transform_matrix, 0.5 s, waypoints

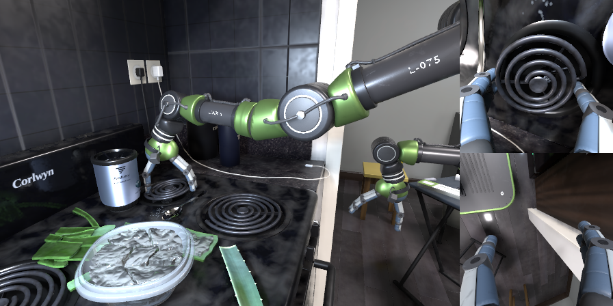R 227 -218 761, 29 1 -96, 96 2 29, 126, tips 0 -75 146, 12 74 147, -12 74 147. L 792 116 929, -11 -5 -99, 94 32 -12, 118, tips 0 68 146, 12 -67 147, -12 -67 147. Camera 347 693 1254, 39 -87 -31, -92 -40 -3
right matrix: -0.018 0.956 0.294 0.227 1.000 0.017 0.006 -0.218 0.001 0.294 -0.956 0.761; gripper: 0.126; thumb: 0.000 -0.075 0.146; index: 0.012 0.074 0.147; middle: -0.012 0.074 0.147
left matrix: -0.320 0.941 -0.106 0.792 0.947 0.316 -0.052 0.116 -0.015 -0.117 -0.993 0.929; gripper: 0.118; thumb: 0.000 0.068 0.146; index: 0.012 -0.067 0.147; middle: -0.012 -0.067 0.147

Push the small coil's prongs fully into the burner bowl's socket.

right matrix: -0.018 0.956 0.294 0.227 1.000 0.016 0.007 -0.218 0.002 0.294 -0.956 0.761
left matrix: -0.321 0.941 -0.108 0.793 0.947 0.317 -0.052 0.117 -0.015 -0.119 -0.993 0.926; gripper: 0.104; thumb: 0.000 0.066 0.146; index: 0.012 -0.065 0.147; middle: -0.012 -0.066 0.148
